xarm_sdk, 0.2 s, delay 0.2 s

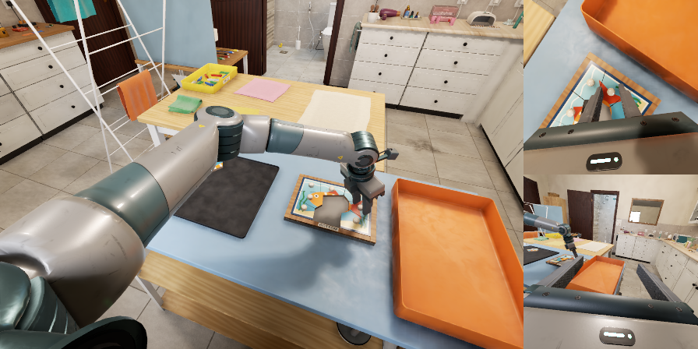R 340 -451 272, 93 36 -7, 36 -93 -3, 128. L 721 -28 37, 24 -22 -94, -66 -75 0, 38. Base. Head 26 43. Camera 128 35 637, 66 32 -68, 44 -90 0
right.set_servo_cartesian([339.5, -450.6, 271.6, -157.8, -85.5, -1.1])
right.set_gripper_position(850)
left.set_servo_cartesian([720.6, -28.2, 36.9, 179.9, -19.2, -41.5])
left.set_gripper_position(250)
base.move(0.0, 0.0, 0.0)
head.move(25.9, 42.6)

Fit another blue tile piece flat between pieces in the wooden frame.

right.set_servo_cartesian([339.4, -450.3, 271.8, -158.6, -85.6, -0.3])
left.set_servo_cartesian([720.0, -22.2, 57.8, 179.8, -19.3, -41.5])
head.move(25.8, 42.6)
